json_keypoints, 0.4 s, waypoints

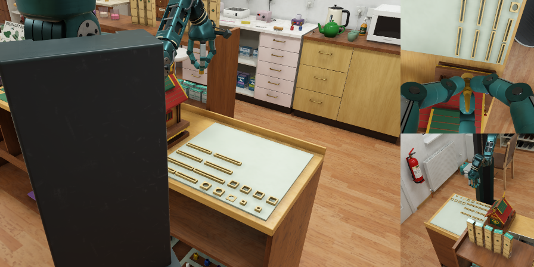R 436 -468 1235, 0 0 -100, -13 99 0, 8, tips 0 -12 151, 11 6 152, -10 6 152. Base. Camera -599 68 1627, 77 -40 -50, -45 -89 2
{"arm": {"points": [435.0, -467.5, 1355.4, 437.4, -481.7, 1235.4, 433.6, -453.7, 1235.4], "thumb": [0.0, -12.5, 151.4], "index": [11.2, 6.4, 152.0], "middle": [-10.4, 6.0, 151.7]}, "base": [0.0, 0.0, 0.000]}

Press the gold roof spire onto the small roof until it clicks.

{"arm": {"points": [434.4, -467.5, 1355.3, 436.3, -477.6, 1235.3, 433.7, -457.8, 1235.2], "thumb": [0.0, -3.5, 146.7], "index": [-0.9, -1.6, 145.0], "middle": [1.6, -1.0, 144.7]}, "base": [35.8, 0.7, 0.044]}
